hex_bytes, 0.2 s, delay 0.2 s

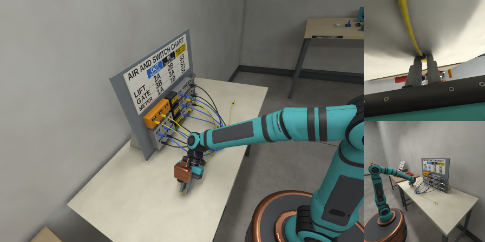R -89 740 384, -38 65 -65, 86 0 -50, 12. Camera 756, -9 65 75, 99 13 0

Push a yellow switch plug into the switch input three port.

6D07A56268B28058A0FFF
